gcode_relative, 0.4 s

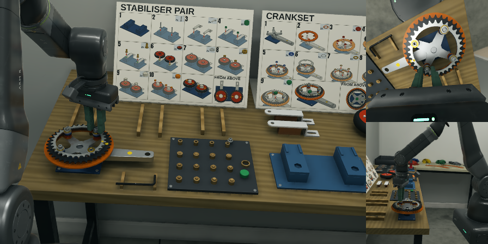R 476 -139 80, 0 0 -100, 43 90 0, 19. Base. Camera -441 -231 737, 81 -11 -57, -10 -99 5

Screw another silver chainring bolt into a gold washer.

G91 G1 X0.2 Y0.2 Z-0.6 A0.0 B0.0 C0.5 S0.0
